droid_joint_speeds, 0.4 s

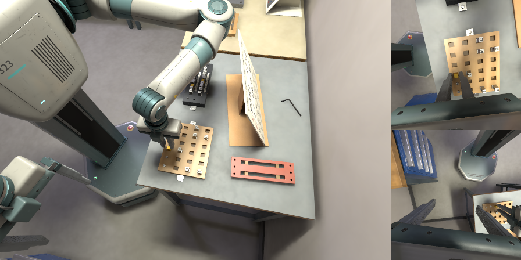R joints 101 58 -76 138 -68 101 -97, 393 -262 1073, 0 0 -100, 0 100 0, 128. L joints 81 23 -95 122 78 -87 25, 447 36 853, 0 0 -100, 97 26 0, 22. Torso joints 687. Base. Camera 701 -162 1540, -24 38 -89, 89 44 -5

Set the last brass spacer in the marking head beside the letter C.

[0.00, 0.00, 0.00, 0.00, 0.00, 0.00, 0.00, 0.00, -0.04, 0.00, -0.03, -0.02, -0.06, 0.02, -0.01, 0.83, 0.000, 0.000, 0.000, 0.000]
